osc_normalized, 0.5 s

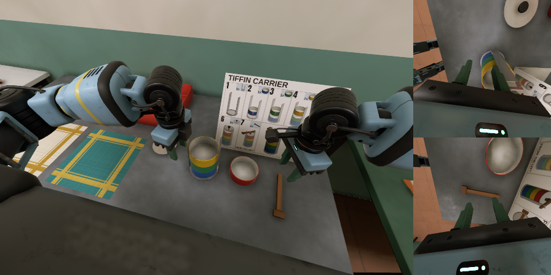R 428 -149 163, -1 0 -100, 94 34 -1, 44. L 413 170 173, 0 0 -100, 98 -18 0, 45. Base. Head 14 50. Camera 160 19 564, 62 16 -77, 24 -97 0

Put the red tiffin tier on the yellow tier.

[-0.002, 0.184, -0.207, 0.000, 0.000, 0.000, 0.20, 0.100, 0.510, -0.099, 0.000, -0.008, 0.001, 0.09, 0.000, 0.000, 0.000, 0.000, 0.000]
